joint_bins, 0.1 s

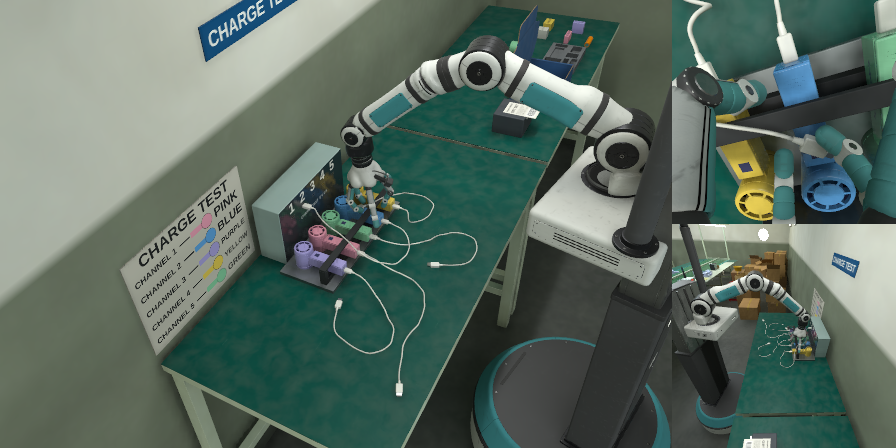R joints -17 60 72 -2 56 -11, 655 178 78, -12 -6 -99, 87 48 -13, 55, tips 0 -35 146, 113 -37 129, 22 28 146, -21 29 146, -112 -36 130. Torso joints 759. Base. Camera -248 1257 1218, 53 -54 -65, -75 -65 -7

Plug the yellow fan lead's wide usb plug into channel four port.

128 131 121 126 135 123 37 128 135 124 127 128 129 124 123 125 132 123 125 129 128 129 128 128 128 128
